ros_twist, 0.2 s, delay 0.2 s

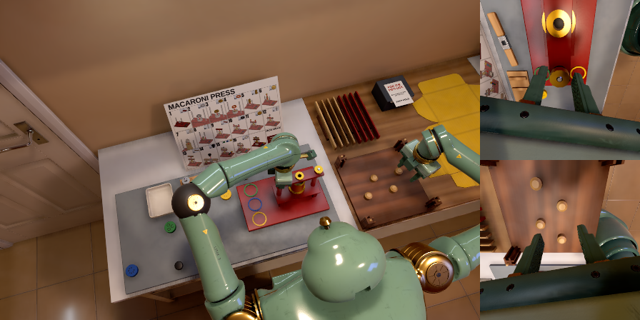R 385 -407 182, 0 0 -100, -97 -23 0, 50. L 461 10 218, 0 0 -100, -97 24 0, 36. Base. Camera 75 193 1240, 43 -6 -90, -26 -96 -5

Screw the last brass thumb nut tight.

right_twist: {linear: {x: 0.000, y: 0.000, z: 0.000}, angular: {x: 0.00, y: 0.00, z: 0.00}}
right_gripper: {position: 0.050}
left_twist: {linear: {x: 0.000, y: 0.000, z: 0.000}, angular: {x: -0.02, y: -0.01, z: 2.04}}
left_gripper: {position: 0.036}
cmd_vel: {linear: {x: 0.000, y: 0.000}, angular: {z: 0.00}}
